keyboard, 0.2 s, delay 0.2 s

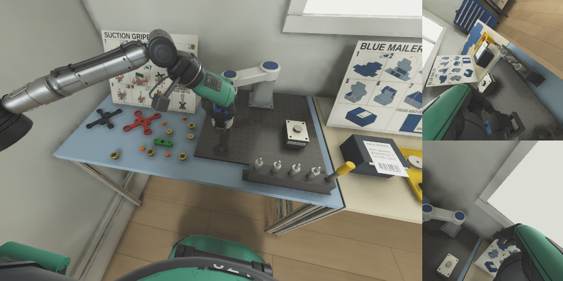R 289 -17 289, 1 100 0, 19 0 98, 96, tips 15 -12 123, 21 106 124, 4 106 125, -13 107 122, -28 104 102. L 19 314 326, 7 96 27, -98 1 21, 16, tips 15 -25 124, 15 -67 125, 6 -45 63, -10 -43 56, -22 -42 51. Base. Head 11 45. Camera 481, -2 80 60, 100 3 0

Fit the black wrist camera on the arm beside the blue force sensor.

L> f6 x15
